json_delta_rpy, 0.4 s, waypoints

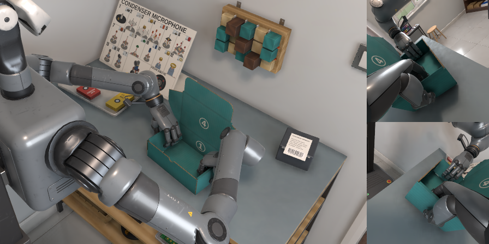R 500 -233 28, 0 -1 -100, -7 100 -1, 3, tips 17 41 121, 25 62 122, 6 60 124, -14 60 120. L 508 -7 41, 0 -5 -100, 3 100 -5, 23, tips 17 -28 122, 25 -67 124, 6 -68 123, -15 -69 120. Camera -245 -700 1059, 58 47 -67, 67 -74 7

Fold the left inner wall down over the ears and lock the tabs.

{"right": {"position": {"x": 0.0, "y": -0.1, "z": -5.2}, "rotation": {"roll": -0.2, "pitch": 0.4, "yaw": -0.2}, "grip": 0.00, "thumb": {"thumb_x": 4.7, "thumb_y": 26.1, "thumb_z": -13.2}, "index": {"index_x": -1.0, "index_y": -7.7, "index_z": -2.1}, "middle": {"middle_x": 0.0, "middle_y": -13.2, "middle_z": -6.1}, "ring": {"ring_x": 0.0, "ring_y": 1.0, "ring_z": 0.4}}, "left": {"position": {"x": -0.1, "y": 4.9, "z": -8.9}, "rotation": {"roll": 2.9, "pitch": 0.3, "yaw": 0.0}, "grip": 0.02, "thumb": {"thumb_x": 1.4, "thumb_y": -15.4, "thumb_z": -3.1}, "index": {"index_x": -1.1, "index_y": 10.4, "index_z": -1.9}, "middle": {"middle_x": 0.0, "middle_y": 6.4, "middle_z": -0.8}, "ring": {"ring_x": 0.0, "ring_y": 0.5, "ring_z": 0.0}}}
